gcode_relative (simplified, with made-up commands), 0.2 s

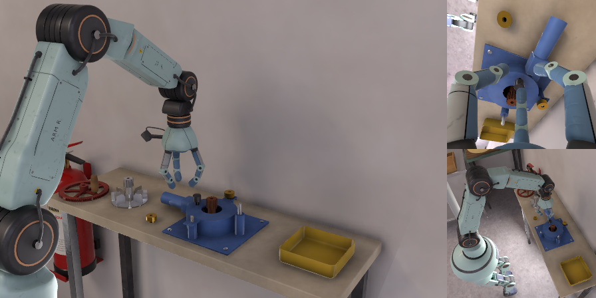R 474 22 112, 0 0 -100, 99 -16 0, 42, tips 0 -29 147, 25 14 146, -25 14 146. Base. Camera -453 -739 606, 78 53 -32, 56 -83 0

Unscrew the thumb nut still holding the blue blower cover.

G91 G1 X36.7 Y-36.8 Z3.9 A0.4 B0.0 C-19.1 S42.7
